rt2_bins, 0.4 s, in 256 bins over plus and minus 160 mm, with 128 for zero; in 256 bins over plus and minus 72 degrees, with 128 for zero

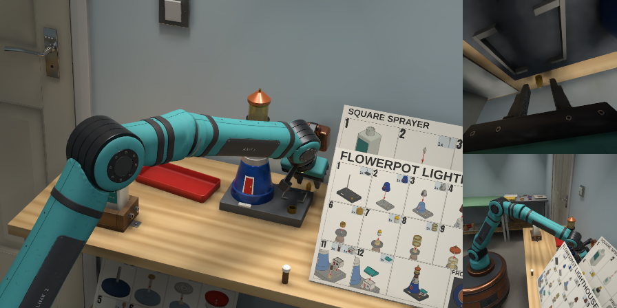R 1031 -203 29, 58 10 -81, -17 98 0, 38. Camera -545 -969 1069, 73 47 -49, 56 -82 5

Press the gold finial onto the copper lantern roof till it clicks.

0 130 128 124 128 128 128 185
